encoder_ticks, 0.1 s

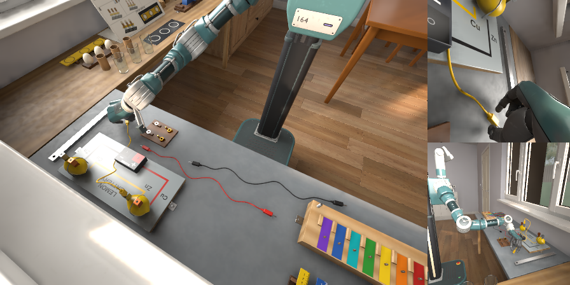R joints 23 41 -15 74 -1 -86 42, 513 -523 19, -35 -29 -89, 65 -76 -1, 14, tips 15 26 124, 15 67 126, 7 44 75, -10 41 66, -21 39 59. Torso joints 659. Base. Camera 829 17 636, -51 -24 -83, -44 90 1
2315,2513,1872,2894,2034,1074,2531,14,15,26,124,15,67,126,7,44,75,-10,41,66,-21,39,59,659,0,0,2048

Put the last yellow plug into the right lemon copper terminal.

2313,2510,1871,2887,2030,1083,2536,7,15,31,124,15,61,126,6,43,74,-10,41,66,-21,39,59,659,0,0,2048
